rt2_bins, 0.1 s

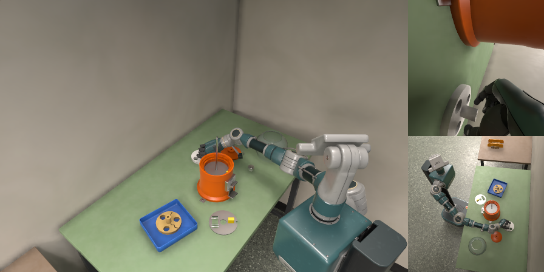R 797 -113 892, 81 19 -56, -24 97 -1, 26, tips 15 19 124, 15 75 126, 7 43 74, -10 40 66, -21 39 60. Base. Camera -162 555 1910, 64 -46 -61, -59 -81 -1

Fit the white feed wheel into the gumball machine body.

0 128 128 128 128 128 128 190 128 129 128 128 127 129 128 128 128 128 128 128 128 128 128 128 128 128
